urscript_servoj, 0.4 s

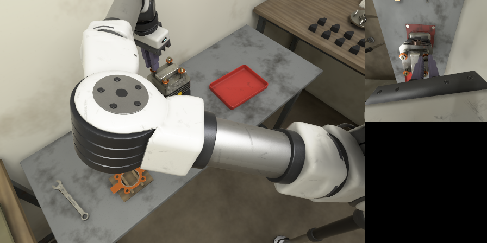R joints -54 109 95 97 72 82 -147, 764 46 982, 1 -1 -100, 96 27 1, 12. Torso joints 646. Base. Camera 305 287 1458, 45 -32 -84, -63 -77 -4
servoj([-0.9484, 1.9003, 1.6625, 1.6955, 1.2540, 1.4288, -2.5581])
rq_move(227)
set_torso([0.646])
set_base([0.000, 0.000, 0.0000])

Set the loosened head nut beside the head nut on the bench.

servoj([-1.0185, 1.9027, 1.6070, 1.6558, 1.2458, 1.4951, -2.2101])
rq_move(255)
set_base([0.000, 0.000, 0.0001])
